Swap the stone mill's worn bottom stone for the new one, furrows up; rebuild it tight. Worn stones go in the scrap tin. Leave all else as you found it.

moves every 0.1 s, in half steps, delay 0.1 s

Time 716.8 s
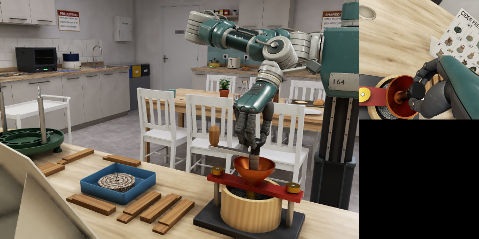C513 R542554429504600496416502446029t515524624i523568625m505570625r490543556l478542551e515488514

R502502500504626504500
R502502500504626504500t505531489i498486496m500486495e549486400
R504502502504626504500t505533488i498485496m500485495e554474410
R504500500502602504500t505534487i498484495m500484494e544474436
R504500500502566502500i498483495e528488462
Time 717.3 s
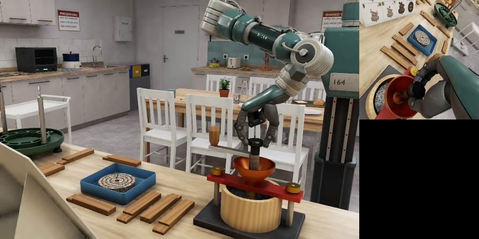C513 R542555429500600496413502550029t516525624i523569625m505570625r490543556l478542551e526483488

R504500502502540500500t504533487e518490478
R504500500502532500500e516488482
R504500500502530502500
R504500500500528502500t503532488i498483495
R508502500502528500500e528470480
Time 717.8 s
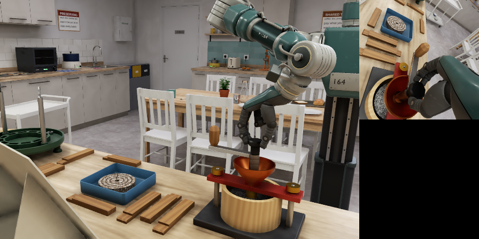C513 R542555429498600497436501577029t516525624i523569625m505570625r490543556l478542551e531479482

R506500502502530500500e556428472
R504500502500528500500e562426472
hold
R504500502500506500500t501532488m500485495
hold
